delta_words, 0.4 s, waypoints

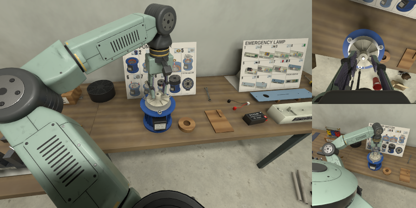R 10 321 425, 0 100 0, 95 0 32, 40. Base. Camera 514, 0 68 73, 100 0 0

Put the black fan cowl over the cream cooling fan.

R up 26
